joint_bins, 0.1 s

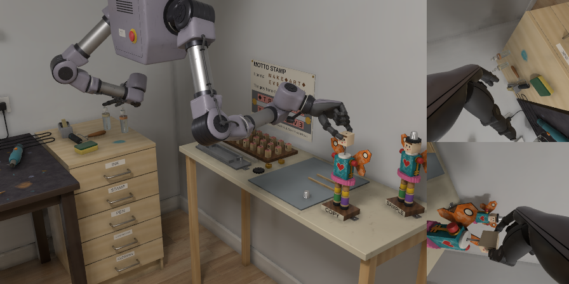R joints -19 30 113 -35 -62 17, 395 -534 1083, 3 -81 -59, 99 -7 15, 18, tips 14 24 124, 22 68 126, 5 45 63, -12 43 56, -28 40 51. L joints -55 15 122 -48 -92 32, 23 484 1012, -69 59 -42, -71 -66 24, 96, tips 15 12 123, 26 -105 124, 5 -106 125, -16 -106 122, -40 -102 103. Torso joints 788. Base. Camera -765 -1511 1643, 52 77 -37, 83 -56 -3

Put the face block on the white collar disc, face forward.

128 124 121 122 134 132 7 128 128 128 128 128 128 128 128 128 128 128 128 128 128 128 128 128 128 128 128 128 255 128 128 128 128 128 128 128 128 128 128 128 128 128 128 128 128 128 128 128
